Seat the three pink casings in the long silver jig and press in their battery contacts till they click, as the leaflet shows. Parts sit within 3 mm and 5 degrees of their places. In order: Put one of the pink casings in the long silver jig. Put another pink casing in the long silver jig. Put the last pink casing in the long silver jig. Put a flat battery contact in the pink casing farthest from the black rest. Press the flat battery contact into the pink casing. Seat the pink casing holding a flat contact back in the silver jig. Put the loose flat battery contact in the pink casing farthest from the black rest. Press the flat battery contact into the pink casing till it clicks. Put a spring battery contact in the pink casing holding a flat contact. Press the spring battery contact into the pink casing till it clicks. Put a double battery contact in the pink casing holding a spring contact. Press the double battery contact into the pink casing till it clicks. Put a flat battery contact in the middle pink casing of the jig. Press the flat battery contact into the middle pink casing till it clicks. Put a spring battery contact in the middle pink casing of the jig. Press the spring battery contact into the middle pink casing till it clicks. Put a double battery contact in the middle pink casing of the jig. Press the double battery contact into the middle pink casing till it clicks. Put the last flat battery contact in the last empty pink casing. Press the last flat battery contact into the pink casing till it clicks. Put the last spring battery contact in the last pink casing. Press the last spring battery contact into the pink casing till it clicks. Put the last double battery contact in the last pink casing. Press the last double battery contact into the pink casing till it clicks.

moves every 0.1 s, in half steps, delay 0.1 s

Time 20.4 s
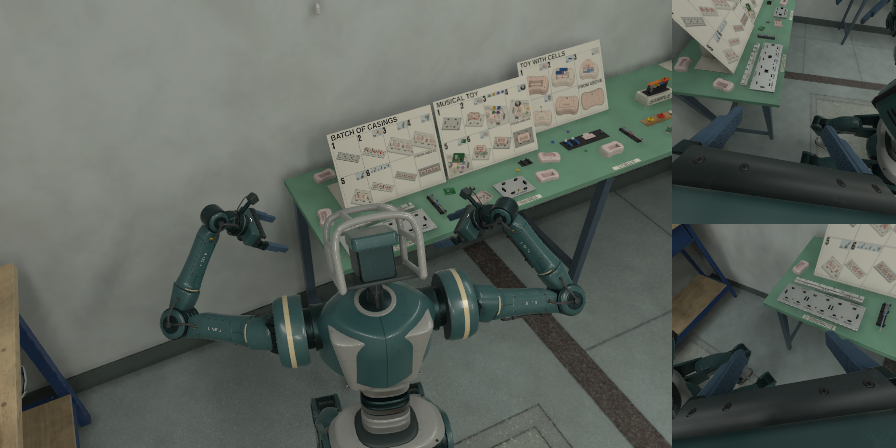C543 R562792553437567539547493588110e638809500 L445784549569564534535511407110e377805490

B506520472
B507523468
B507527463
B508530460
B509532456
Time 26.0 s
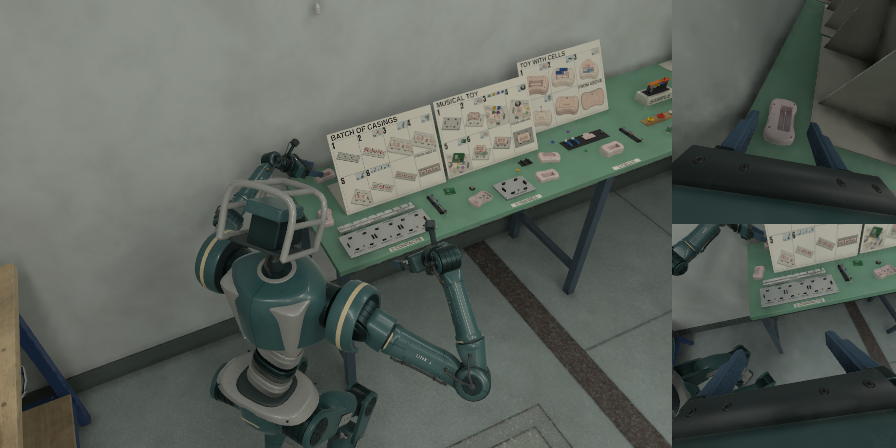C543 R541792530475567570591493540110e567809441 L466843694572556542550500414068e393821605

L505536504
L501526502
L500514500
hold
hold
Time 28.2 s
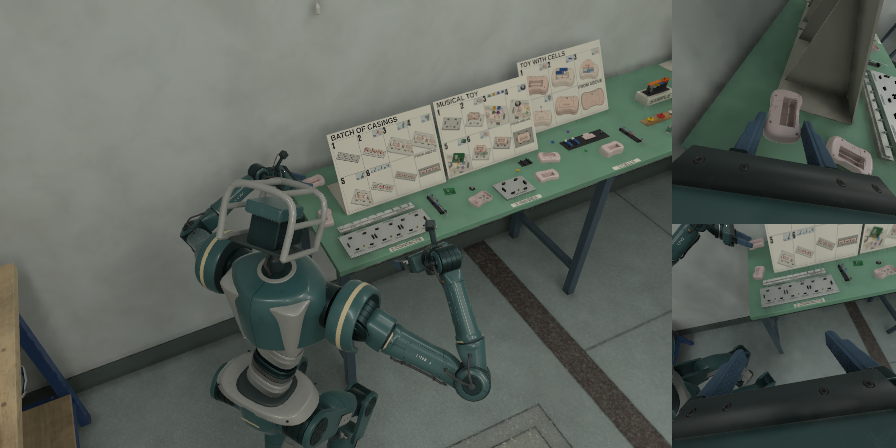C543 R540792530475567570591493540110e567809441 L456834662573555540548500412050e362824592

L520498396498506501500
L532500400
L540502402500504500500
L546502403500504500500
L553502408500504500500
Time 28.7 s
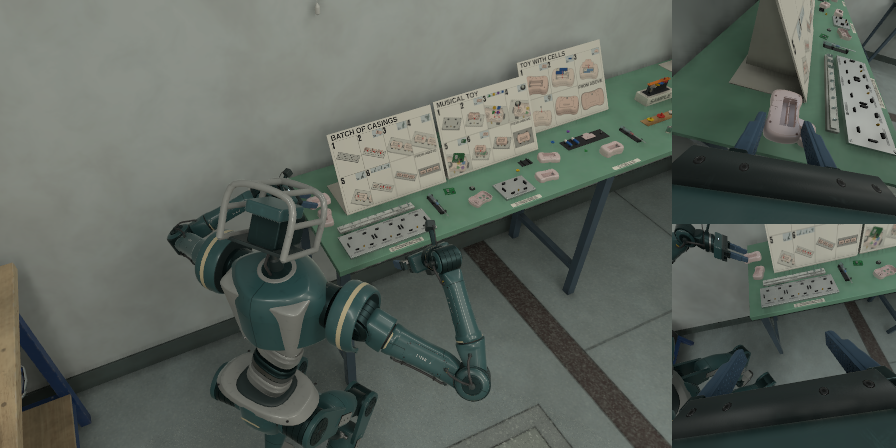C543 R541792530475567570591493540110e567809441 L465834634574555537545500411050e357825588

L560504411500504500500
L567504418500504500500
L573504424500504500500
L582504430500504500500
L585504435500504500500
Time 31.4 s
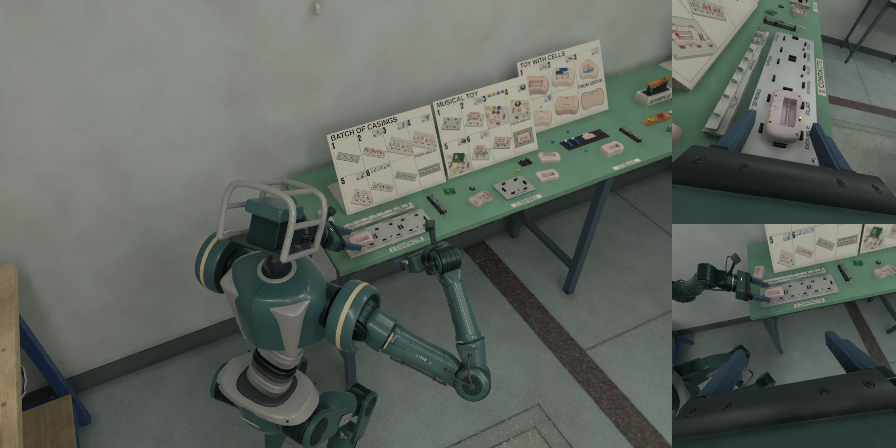C543 R541792530475567570591493540110e567809441 L499846601576556533540499408085e389847587

hold
hold
L500488500
L500466500
L488448507500502500500
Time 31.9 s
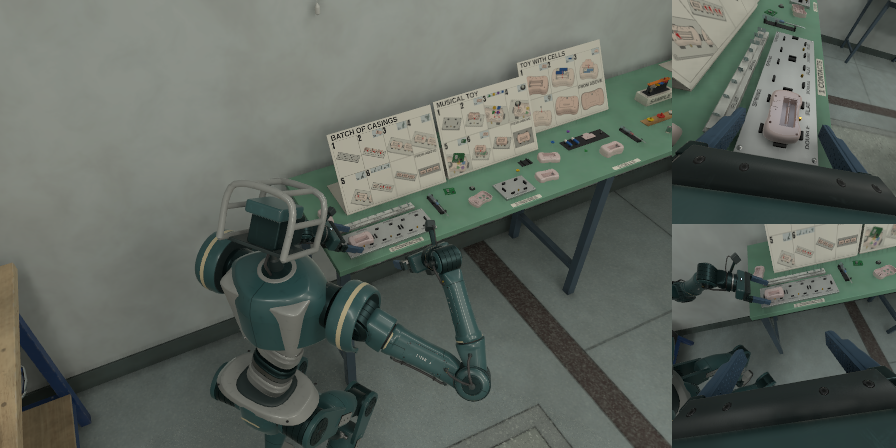C543 R541792530475567570591493540110e567809441 L499845601576556533540499408102e389847587

L465442524500506500500
L443458545499512503500
L428484559499516503500
L426502570499516503500
L432508580499516503500
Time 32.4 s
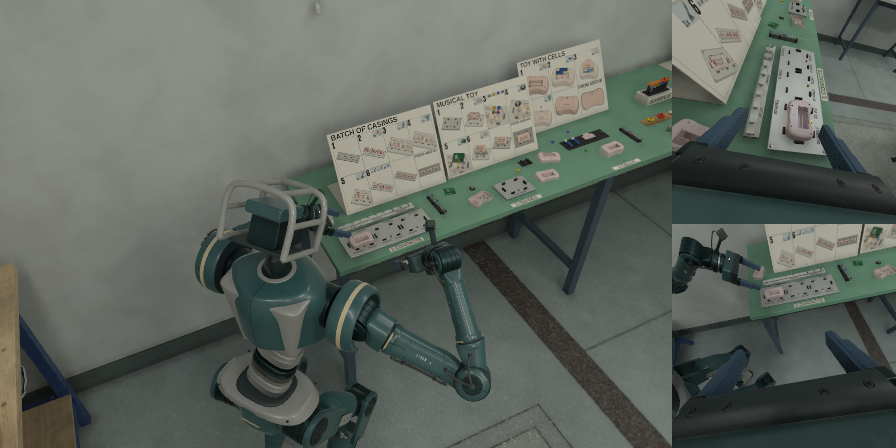C543 R541792530475567570591493540110e567809441 L488834610578557526532500405102e377837592

L443508587499516503500
L453510588498516501500
L465508576500512500500
L476506553501508502500
L486502530501506502500
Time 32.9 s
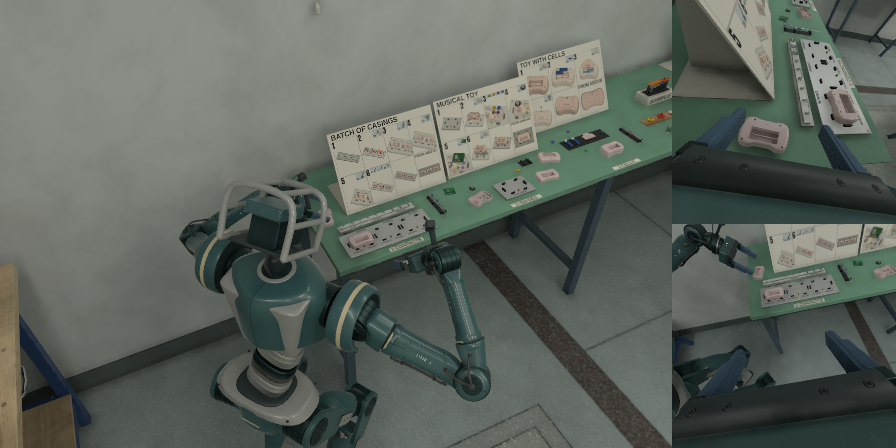C543 R541792530475567570591493540110e567809441 L473837632580558515518500402102e365827592

hold
L499502503
hold
hold
hold
L507516500
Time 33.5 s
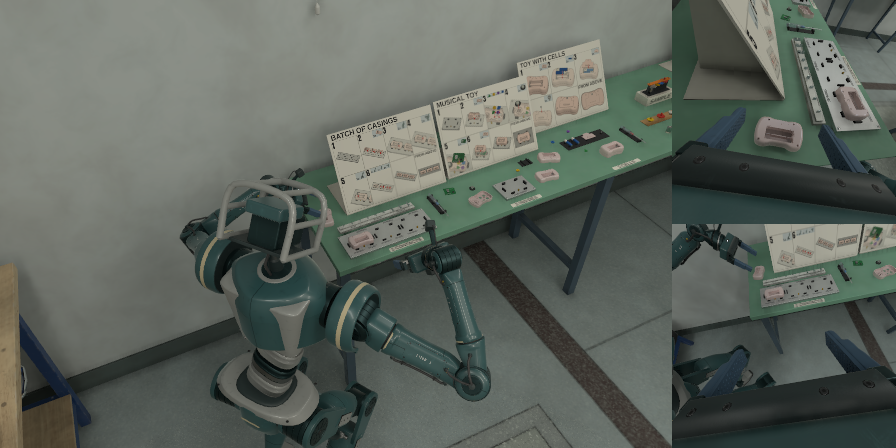C543 R541792530475567570591493540110e567809441 L471837636580559513516500401102e365827593

L513532502
L514544500
L513546499500498500500
L507540500
L503528501
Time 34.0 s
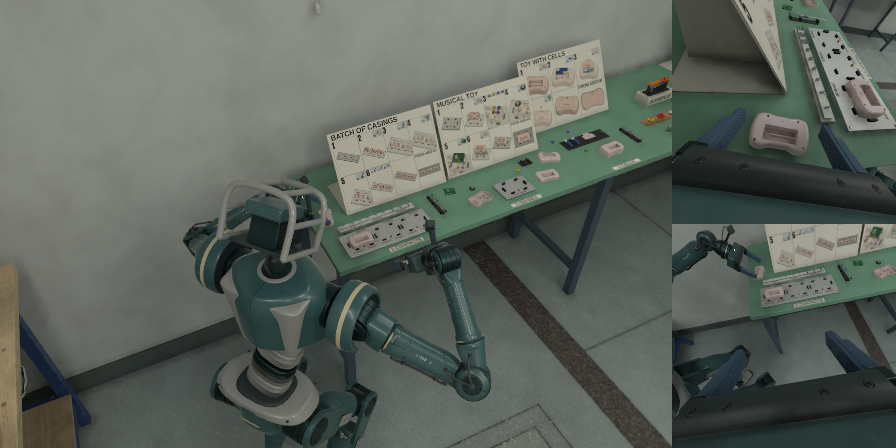C543 R541792530475567570591493540110e567809441 L474847636580559514517500401102e367830592

L500516500
hold
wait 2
L498498501
L498496501
hold
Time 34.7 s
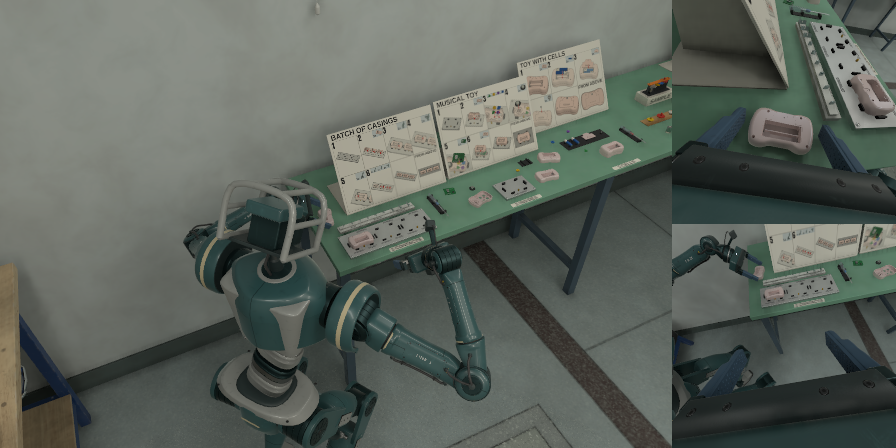C543 R541792530475567570591493540110e567809441 L474849636580559514517500401102e367832591

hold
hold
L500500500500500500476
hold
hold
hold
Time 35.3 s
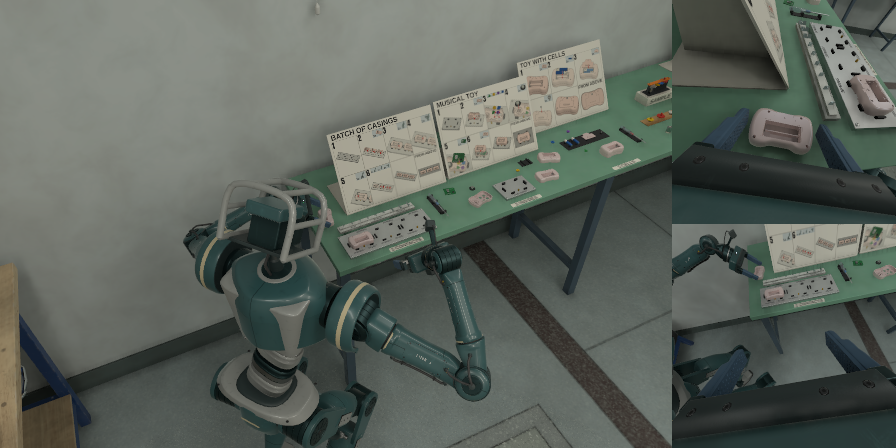C543 R541792530475567570591493540110e567809441 L474849636580559514517500401086e367832591

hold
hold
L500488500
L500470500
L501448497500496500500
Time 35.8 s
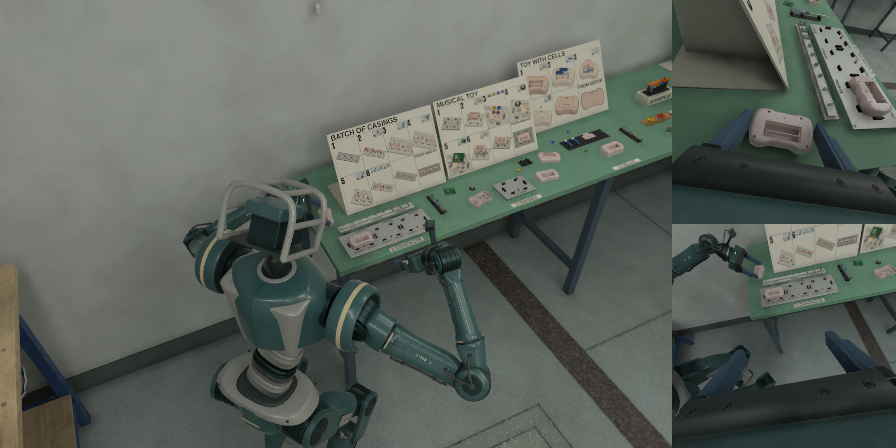C543 R541792530475567570591493540110e567809441 L474846636580559514517500401085e367831591

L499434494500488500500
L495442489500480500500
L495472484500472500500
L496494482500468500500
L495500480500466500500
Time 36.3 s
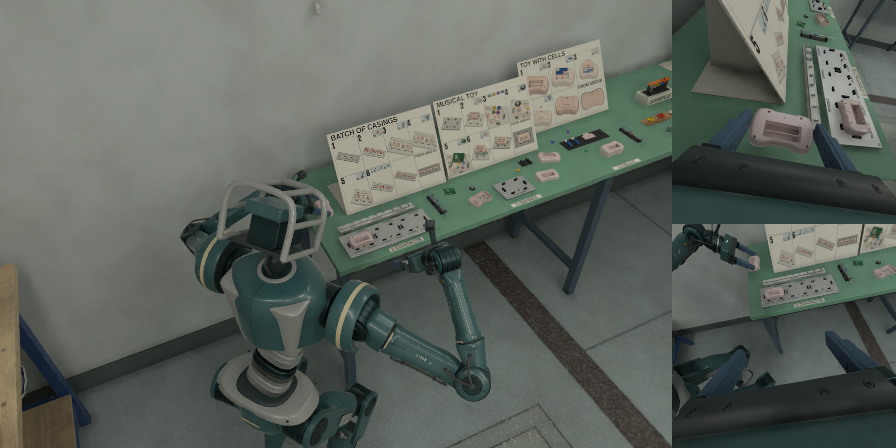C543 R541792530475567570591493540110e567809441 L473835633575559530537500407085e365828592

L492500479500466500500
L492500479500466500500
L493500481500466500500
L493498481500466500500
L492500479500466500500
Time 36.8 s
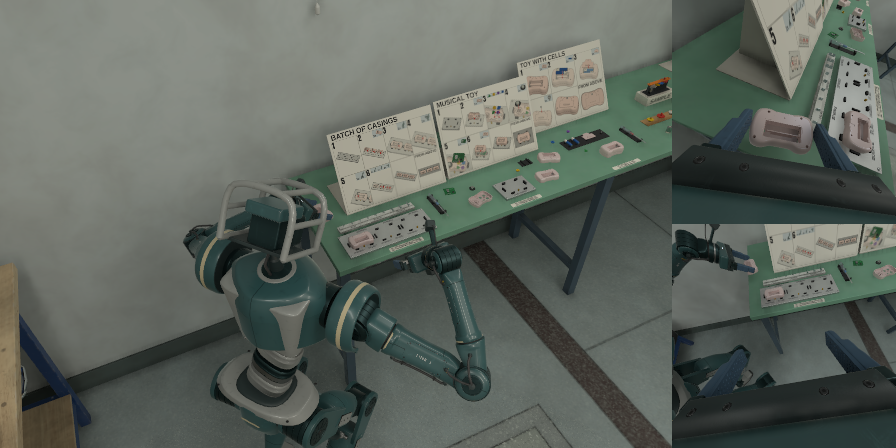C543 R541792530475567570591493540110e567809441 L471835627562559552565500424085e369833591

L492500479500464500500
L492500479500466500500
L492500479500468500500
L494498483500474500500e532504510
L495498489500482500500e515476524
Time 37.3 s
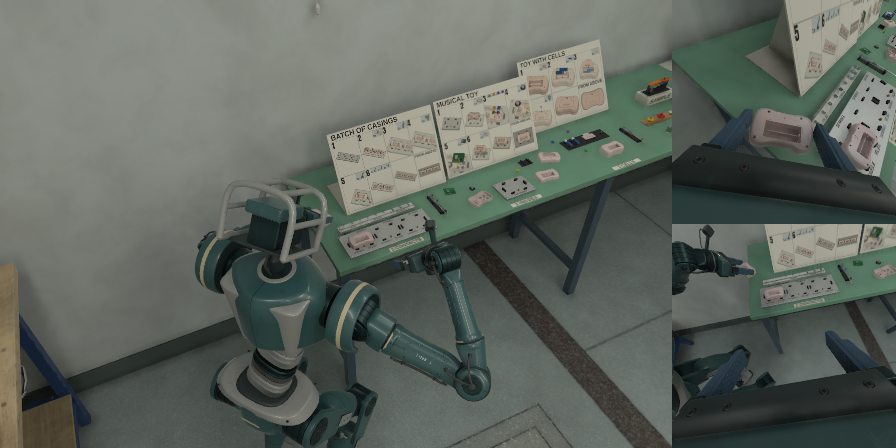C543 R541792530475567570591493540110e567809441 L469835622543559568584500447085e379838591

L495500496500490500500e499470522
L496502498498496501500e497484511
Le500494504
L500500500500500500500
hold
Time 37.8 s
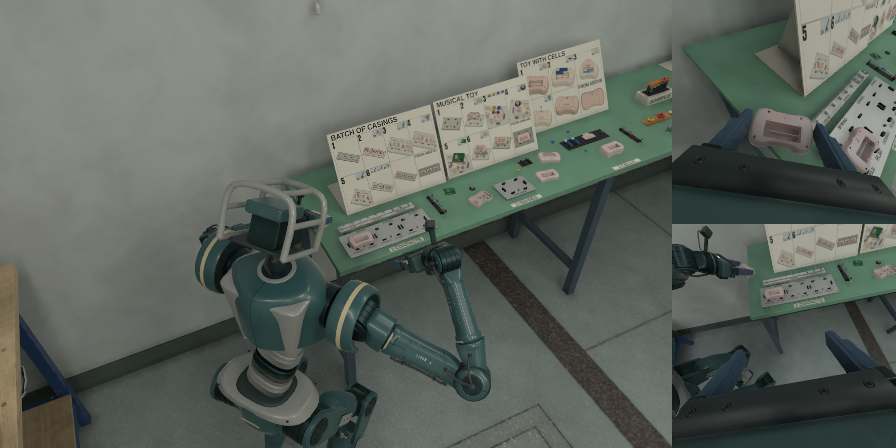C543 R541792530475567570591493540110e567809441 L468835621540559570587500451085e379834595

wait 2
B500499501
B501497502
B502495503
B502493504
B502492505
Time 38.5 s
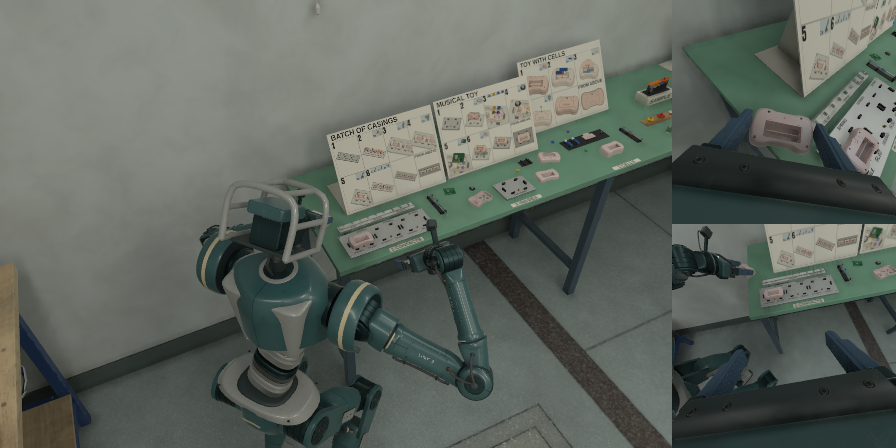C543 R542792530474567570591493541110e570809442 L469835621539559571587500451085e380834593

B502490506
B503489507
B503487507
B504486508
B504484510
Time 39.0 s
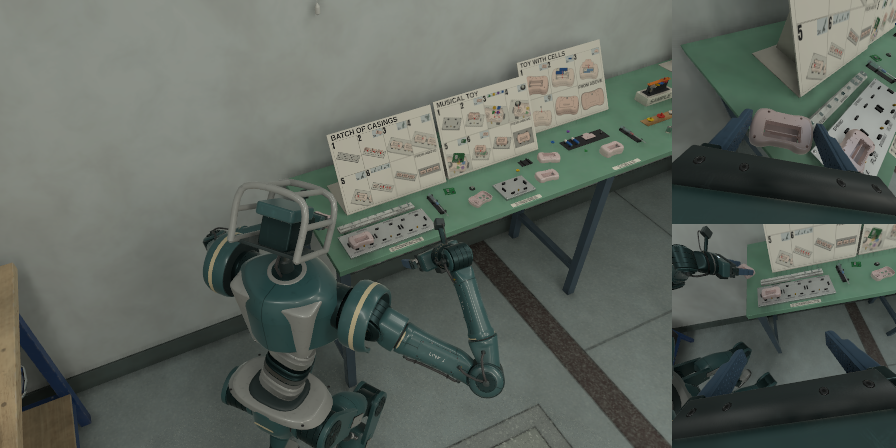C543 R548792531472567569590493543110e578809444 L472835620537559572589500454085e384834590

B505483511
B505482511
B505480512
B506478513
B507477514
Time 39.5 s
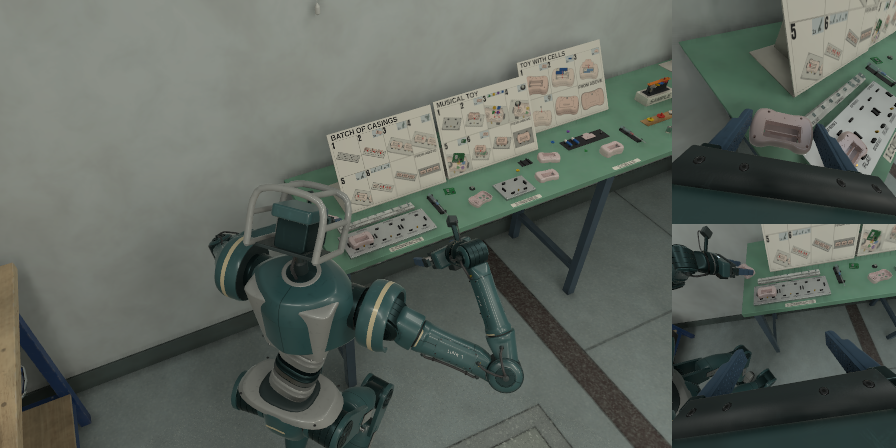C543 R555792533469567568588493547110e588809446 L476835618535559573590500457085e389834586

B507476515
B507475516
B507474516
B507472517
B508471518
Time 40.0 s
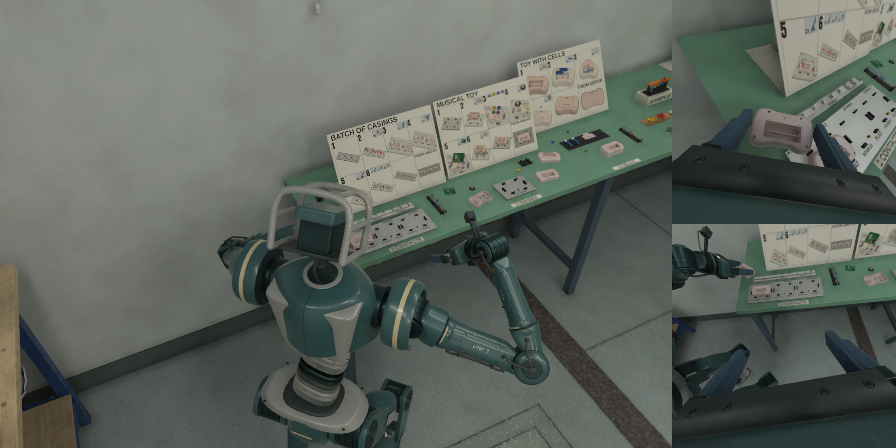C543 R568792537465567566585493552110e607809453 L484835617530559575593500463085e399834578

B509470519
B509469519
B509468520
B509467520
B509466521
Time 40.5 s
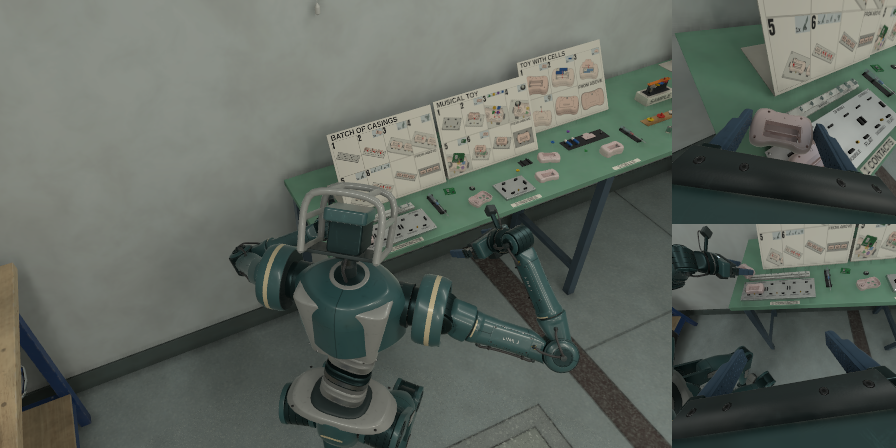C543 R581792541461567563581493558110e623809459 L491835615524559577595500470085e408834571

B510465521
B510464522
B510464522
B510463523
B511462523
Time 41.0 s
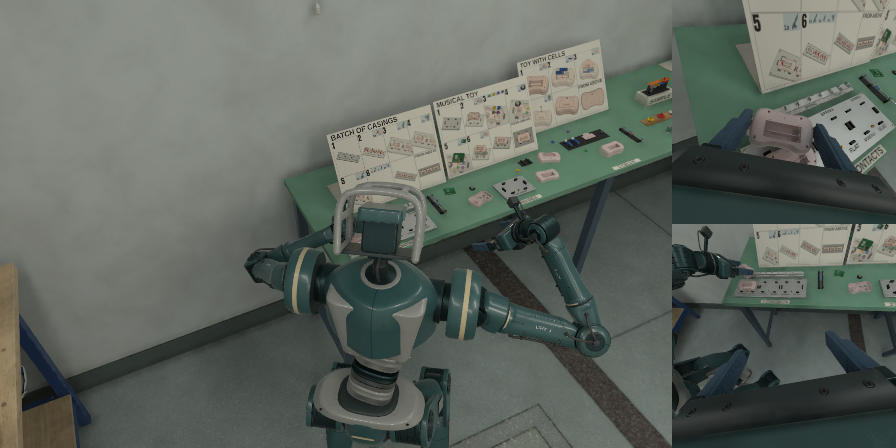C543 R598792549455567559575493565110e650809472 L501835614517559579598500479085e424834562

B511462524
B511462524
L500500500 B511461524
B511460524
B511460525
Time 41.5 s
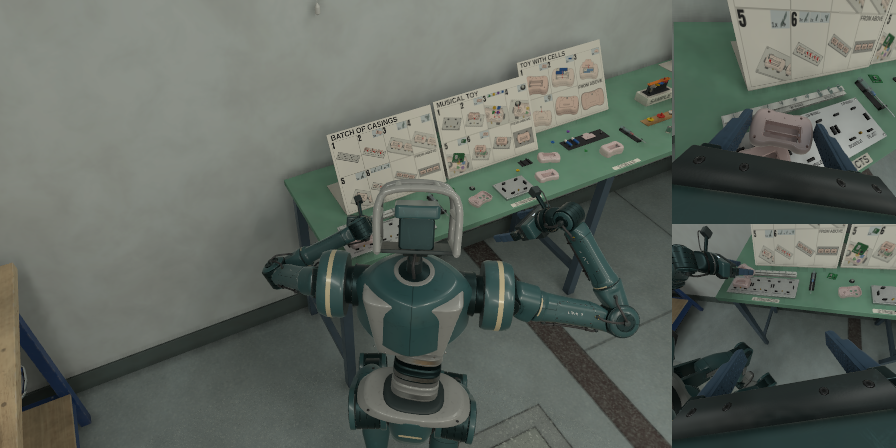C543 R614792558450567555569493572110e673809486 L512835614510559580599500488085e440834555

B511460525
B512460525
B512460524
B511460525
B511460525
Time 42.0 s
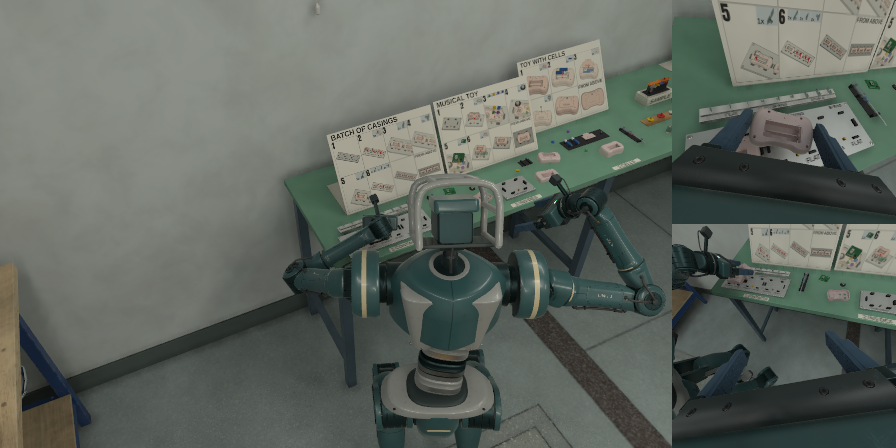C543 R628792568445567550563493578110e691809500 L522835615503559581600500496085e453834551

B511459525
B512459524
B512460524
B511461525
B511461525
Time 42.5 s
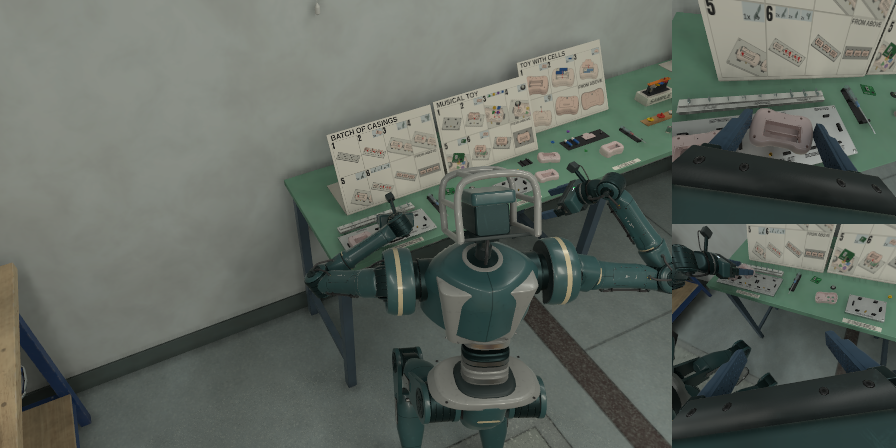C543 R644792581440567544554493584110e716809522 L534835617494559581600500507085e474834546

B511461524
B511461523
B511462523
B510463523
B510464523
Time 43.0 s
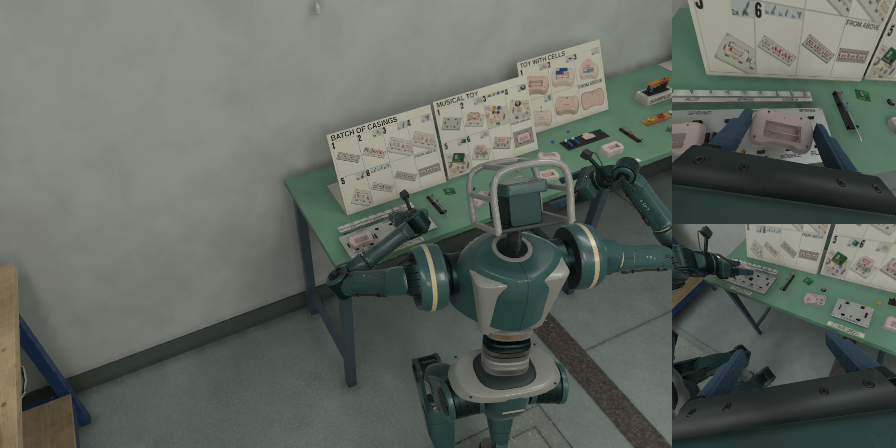C543 R657792594436567539546493588110e734809542 L544835620487559580599500516085e491834543

B510464522
B510465522
B510466521
B510466521
B509467520
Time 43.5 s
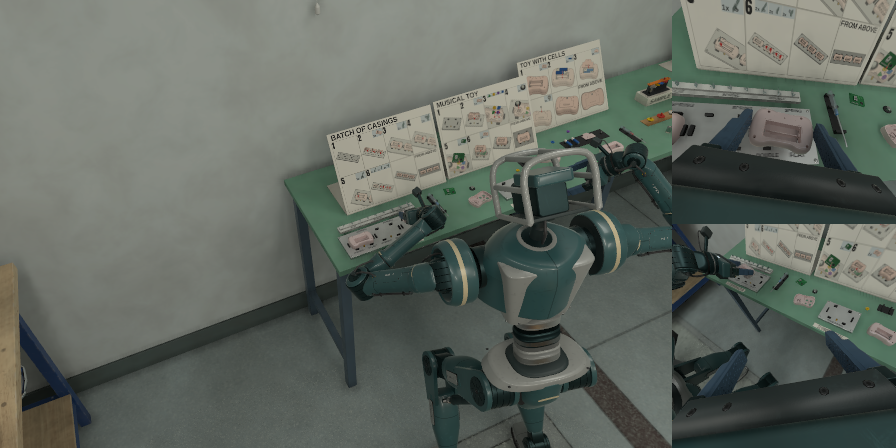C543 R667792607434567533539493592110e748809561 L552835623480559579597500524085e506834542

B508468519
B508470519
B508471518
B508472517
B508473517
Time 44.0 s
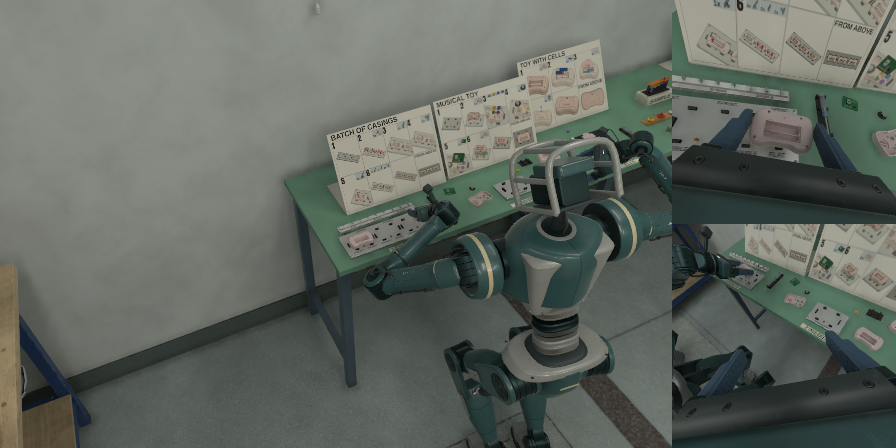C543 R676792619431567528532493594110e759809579 L560835626475559577595500531085e519834543

B507474516
B507475515
B507476514
B506478514
B505479513
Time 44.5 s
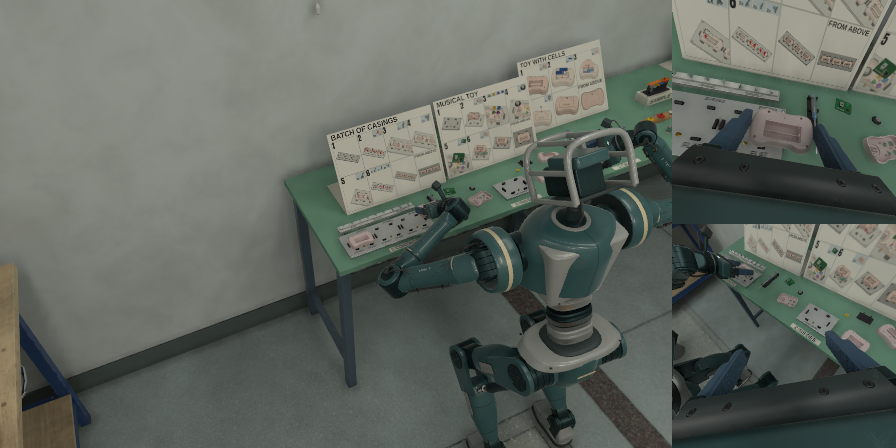C543 R681792628430567525527493596110e766809591 L565835630471559575593500536085e528834544

B505481512
B505482511
B505484510
B504485509
B503487508
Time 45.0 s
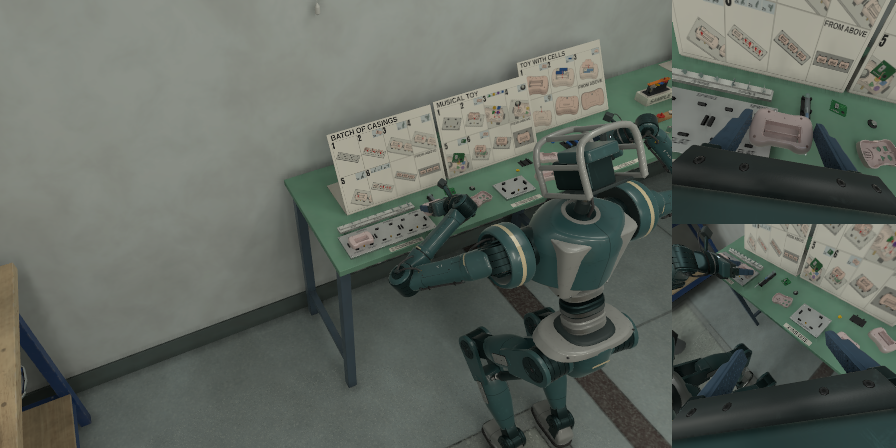C543 R685792635429567522523493597110e772809603 L569835632468559574592500540085e536834545

B503488507
B503490506
B502491506
B502493505
B502494503
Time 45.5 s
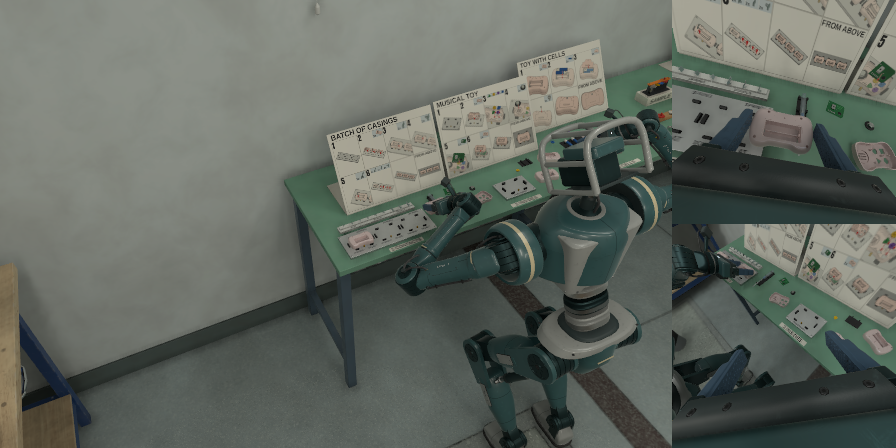C543 R688792640428567520521493598110e775809610 L571835633466559573591500542085e541834545

B501496502
hold
hold
hold
hold
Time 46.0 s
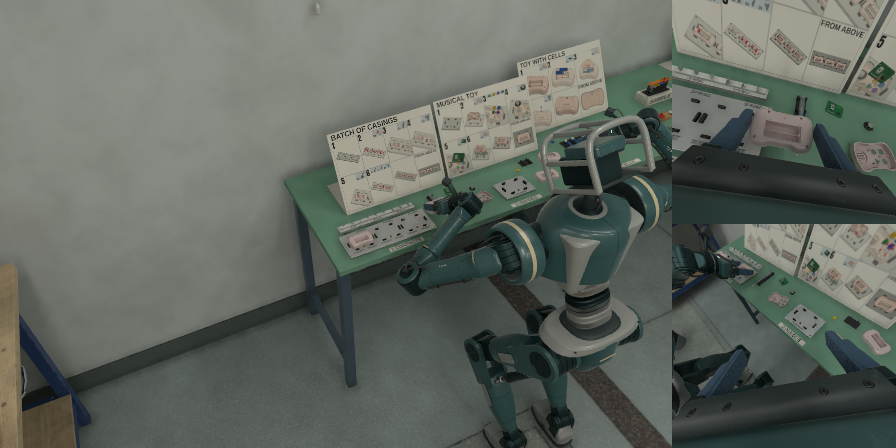C543 R688792641428567519520493598110e776809612 L572835634465559573590500543085e542834546

L484502493
L464504487
L451506481
L447508479500502500500
L444508478
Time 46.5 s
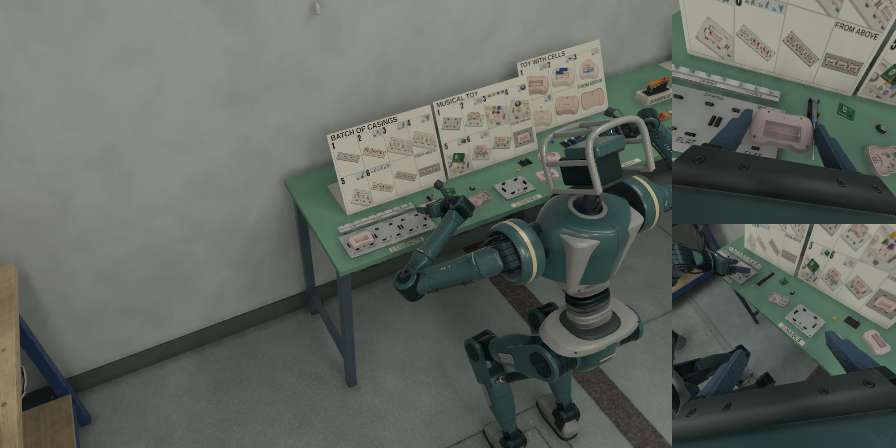C543 R688792641428567519520493598110e776809612 L562836630466559573591500542085e538830534

L444508478
L444508478
L444508478
L444508478500502500500
L444506478
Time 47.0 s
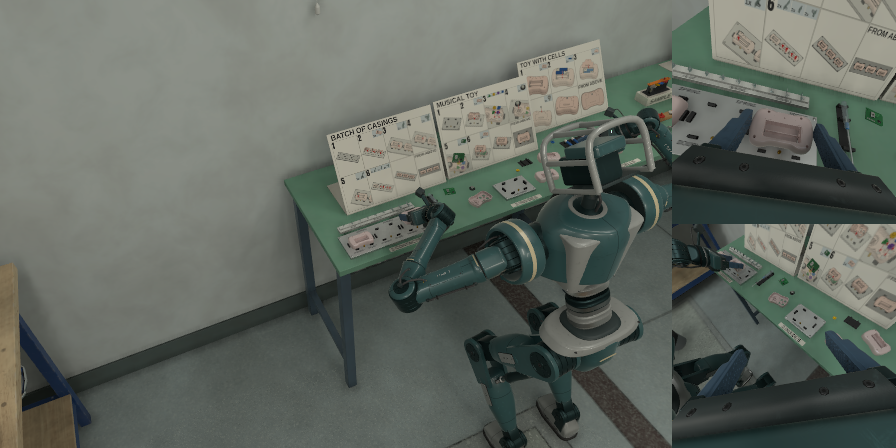C543 R688792641428567519520493598110e776809612 L548838625466559573591500542085e534822520

L444506478
L444508478
L444508478
L445506480500502500500
L454506484
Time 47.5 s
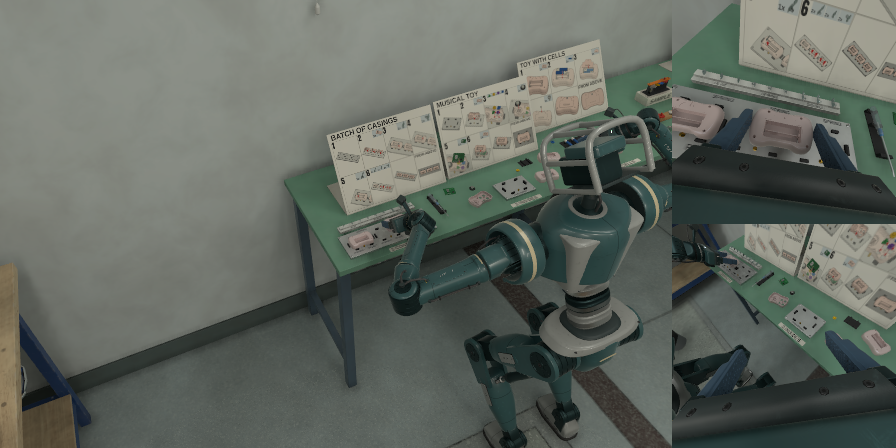C543 R688792641428567519520493598110e776809612 L532841619467559574591500541085e532805505

L467504488
L481502493
hold
hold
hold
L502516499
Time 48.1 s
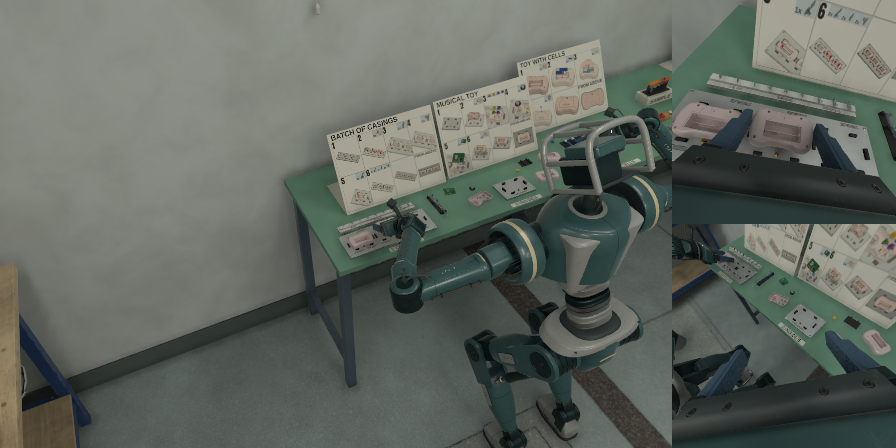C543 R688792641428567519520493598110e776809612 L527841617467559574591500540085e532800502

L501530497
L501528497
L500518500
L500510500
hold
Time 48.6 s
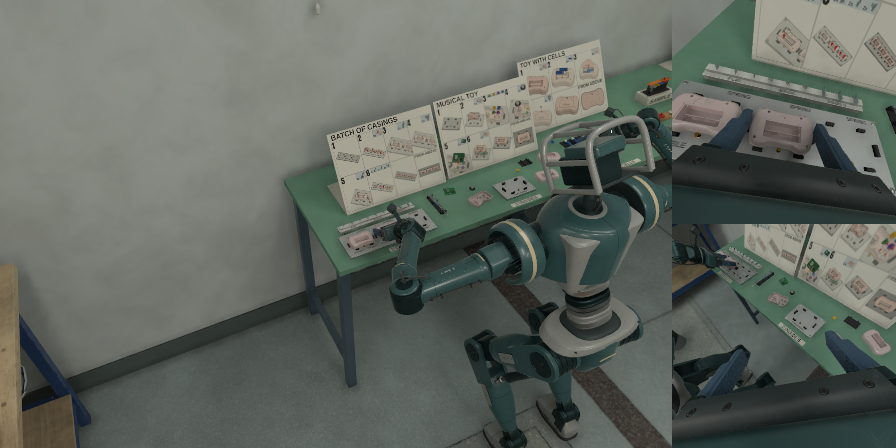C543 R688792641428567519520493598110e776809612 L527847617468559574591500540085e533802503

hold
L500502500
L501504502
hold
hold
L500500500
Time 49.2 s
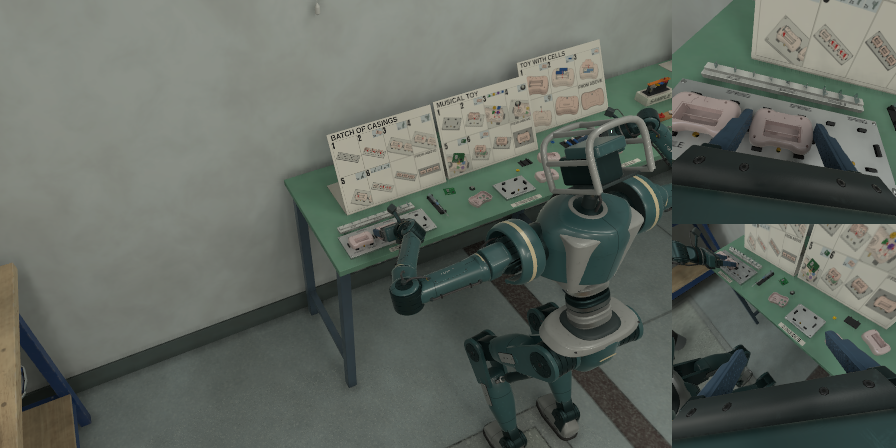C543 R688792641428567519520493598110e776809612 L527847617468559574591500540085e533802503

hold
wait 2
R504512518500498500460 L500500500500500500510
R508524540499498503460 L500498500500500500508
R511536559498496504461 L500480500
R513546574499494503500 L502456499
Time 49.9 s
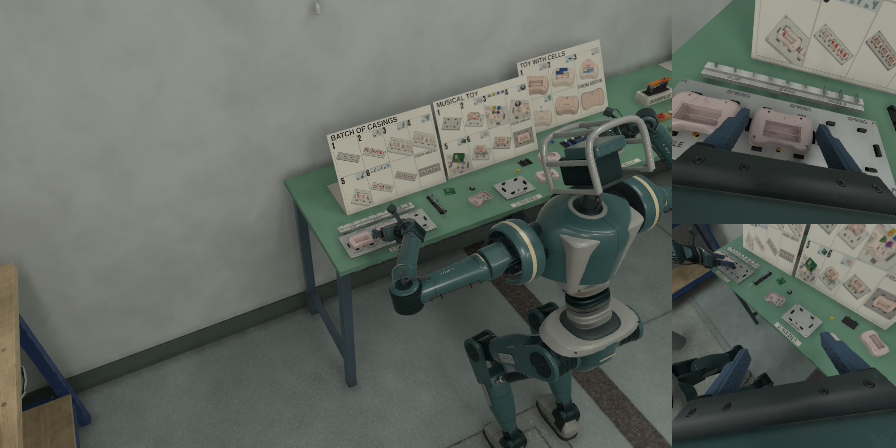C543 R689795646427566518519494598093e776812611 L527847617468559574591500540093e533802503

R514552583499494503500 L503432498500502500500
R516552587498494504500 L506414494503506501500
R517552588498496504500 L511408488503512501500
R516552587500496504500 L515414486504516502500
R513546577500496504500 L510438489504514502500
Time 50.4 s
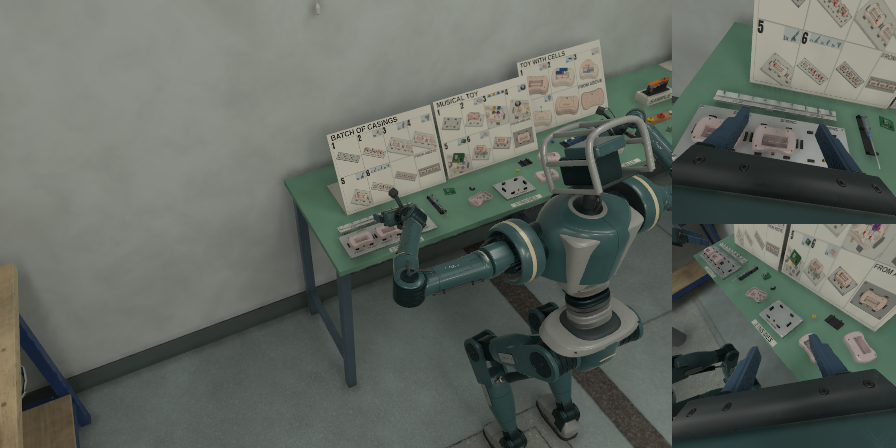C543 R693810669424564512513497599068e775813611 L529826615472557577594500535093e533789499

R511538566499496503500e505442516 L505464492503508501500
R511534559e505426516 L502478496502504499500
R512526549501498502500e494468520 L503488498
R510520539e483524522 L502496499500502500500
R505518535499498503500e475546528
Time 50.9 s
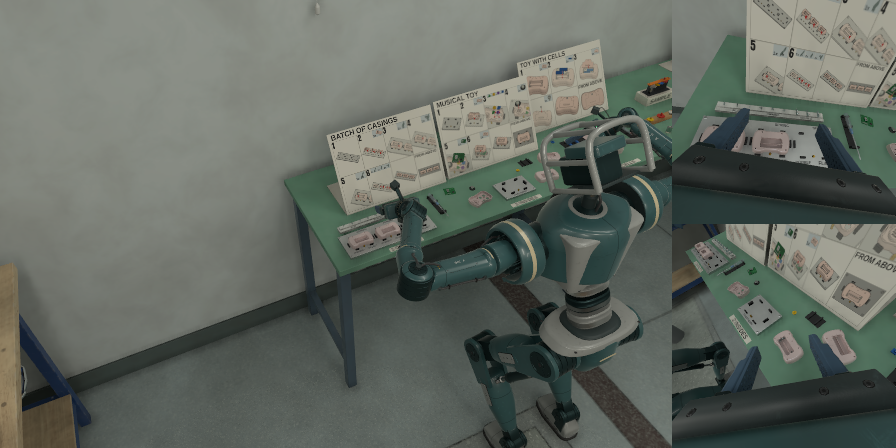C543 R697820686422562508508497600068e774803617 L531818613477556579596500529093e537778495

R504518533e474542526
R505518535500498500500e474532526
R510530550501498502500
R514544571499496503500
R514552583498494504500
